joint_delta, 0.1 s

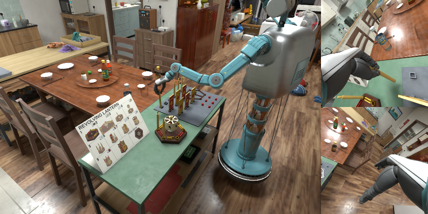R joints 121 21 -60 83 77 -115 57, 460 -109 691, 0 0 -100, 100 0 0, 96, tips 15 -12 123, 21 106 124, 4 106 125. L joints 21 42 11 74 13 -70 38, 467 639 197, 2 3 -100, -56 -83 -3, 4, tips 15 -41 124, 21 -60 127, 3 -61 127. Torso joints 404. Base. Camera -550 1433 927, 65 -51 -55, -62 -79 0

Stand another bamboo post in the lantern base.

L403535579540556511470496t499492497i500504499m500505499 B500500500
